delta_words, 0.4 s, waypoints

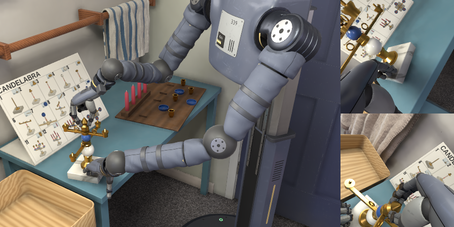R -280 668 1102, 0 100 -1, -100 0 3, 12, tips 14 31 124, 23 56 125, 6 60 126, -10 42 57, -22 42 51. L -213 851 1001, -18 98 9, 52 17 -84, 96, tips 15 12 123, 21 -106 124, 4 -107 125, -13 -107 122, -28 -104 102. Base. Camera 882, 1 49 87, 100 -3 0

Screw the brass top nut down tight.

R right 1 tipaway 1 cw 25 tipright 1 close 12t501509498i500496498m500491496r499501499l500500500 L right 1 down 3 near 1 tipnear 1 tipright 1t500500500i500500500m499502501 B500500500
